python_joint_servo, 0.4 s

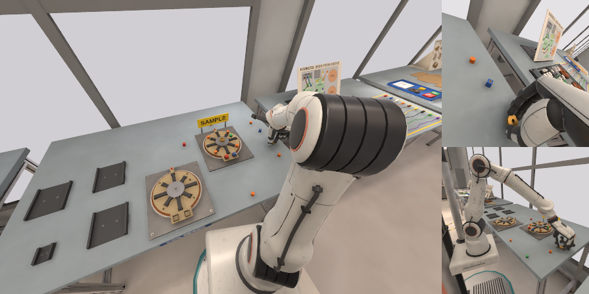R joints 21 9 118 -47 28 51, 585 -239 22, 0 0 -100, 69 -72 0, 18, tips 21 47 176, 34 86 178, 8 87 178, -14 57 86, -30 57 77. Torso joints 424. Base. Head -8 47. Camera 20 145 631, 68 -10 -73, -14 -99 0
arm.servo_j([0.359, 0.154, 2.057, -0.817, 0.491, 0.885])
arm.gripper.move(0.018)
arm.move_thumb(0.021, 0.047, 0.176)
arm.move_index(0.034, 0.086, 0.178)
arm.move_middle(0.008, 0.087, 0.178)
arm.move_ring(-0.014, 0.057, 0.086)
arm.move_little(-0.030, 0.057, 0.077)
torso.move(0.424)
base.move(0.000, 0.000, 0.000)
head.move(-0.140, 0.819)

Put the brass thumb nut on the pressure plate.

arm.servo_j([0.355, 0.119, 2.064, -0.736, 0.490, 0.765])
arm.gripper.move(0.004)
arm.move_thumb(0.024, 0.075, 0.166)
arm.move_index(0.031, 0.072, 0.173)
arm.move_middle(0.008, 0.073, 0.172)
arm.move_ring(-0.015, 0.059, 0.080)
arm.move_little(-0.030, 0.059, 0.073)
head.move(-0.138, 0.820)
